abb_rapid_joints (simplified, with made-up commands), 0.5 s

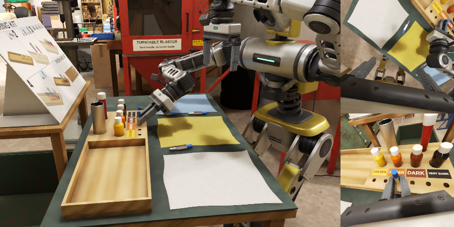R joints 62 46 -74 121 -163 88 -99, 522 -189 64, 80 -17 -58, -20 -98 1, 16. L joints 126 16 -88 95 -54 98 -98, 342 7 275, 0 0 -100, 0 -100 0, 110. Torso joints 306. Base. Camera 937 634 453, -51 -78 -37, -83 55 -1
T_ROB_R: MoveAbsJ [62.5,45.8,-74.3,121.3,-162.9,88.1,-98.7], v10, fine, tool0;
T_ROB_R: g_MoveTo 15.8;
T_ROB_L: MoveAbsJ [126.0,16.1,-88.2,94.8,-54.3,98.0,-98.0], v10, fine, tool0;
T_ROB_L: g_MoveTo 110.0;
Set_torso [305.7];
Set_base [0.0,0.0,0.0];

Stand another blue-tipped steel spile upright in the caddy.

T_ROB_R: MoveAbsJ [62.5,45.9,-74.3,121.5,-162.8,88.2,-98.7], v10, fine, tool0;
T_ROB_R: g_MoveTo 26.8;
Set_base [-0.2,0.0,0.0];
